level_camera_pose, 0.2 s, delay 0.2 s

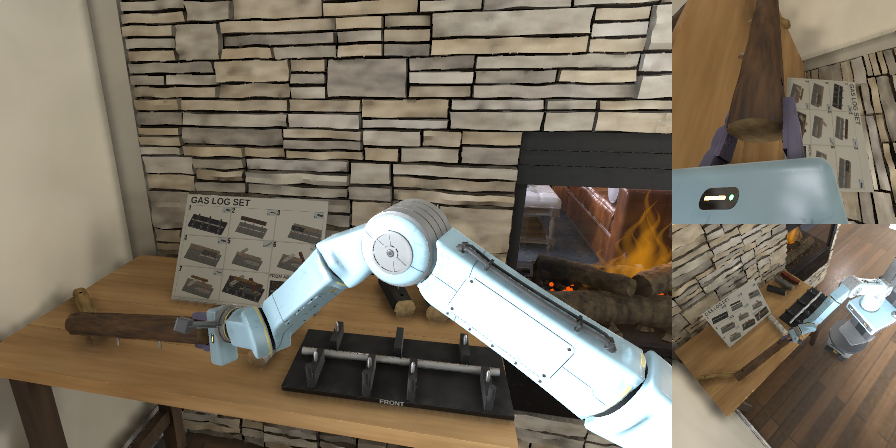R -281 475 789, -79 23 57, -7 -96 28, 47. Base. Camera 615, -1 33 94, 100 2 0
R430619447421523557493404528047 B500500500

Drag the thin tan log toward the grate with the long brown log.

R434618453420522555492404527037
